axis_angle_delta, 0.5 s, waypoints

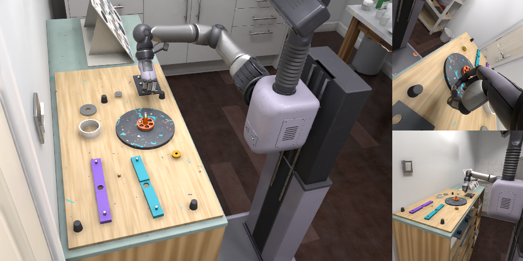R 372 -317 72, 1 0 -100, 3 100 0, 3, tips 15 27 90, 15 49 92, 6 37 54, -8 35 49. Base. Camera 615 756 898, -28 -69 -67, -95 30 9

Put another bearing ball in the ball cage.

position: 4.8 10.7 2.5; rotation: 0.01 0.00 1.00 43.5; gripper: 0.0; thumb: 0.0 0.4 -0.1; index: 0.0 -0.4 -0.2; middle: 0.0 0.0 0.0; ring: 0.0 0.0 0.0
base: 0.0 0.0 0.0
